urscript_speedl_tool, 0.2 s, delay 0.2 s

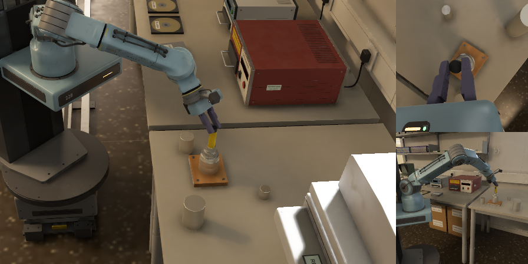R 115 952 1109, 51 75 -42, -63 0 -78, 19. Base. Camera 1130, 5 66 75, 100 -8 0

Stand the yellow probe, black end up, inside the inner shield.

speedl(in_tool([-0.057, -0.001, 0.066, 0.00, 0.00, 0.00]), a=5)
rq_move(255)
set_base([0.000, 0.000, 0.00])
